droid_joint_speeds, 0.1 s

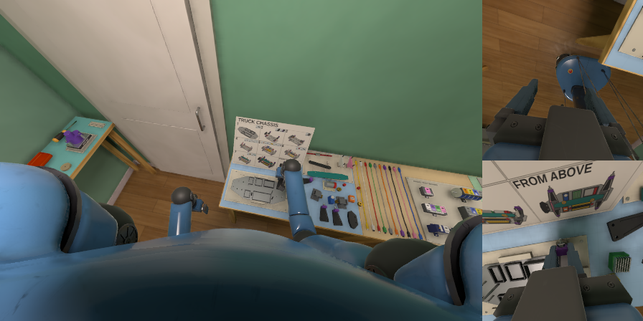R joints -5 3 86 -2 -78 10, 497 -187 863, 19 -2 -98, -9 -100 0, 21. L joints 11 -29 122 0 -93 -11, 255 250 904, 0 0 -100, 0 -100 0, 94. Torso joints 818. Base. Camera 96 7 1727, 49 5 -87, 11 -99 0

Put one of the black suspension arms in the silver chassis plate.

[0.00, 0.01, -0.09, 0.00, 0.08, 0.00, 1.00, 0.00, 0.00, 0.00, 0.00, 0.00, 0.00, 0.00, 0.000, 0.000, 0.000, 0.00]
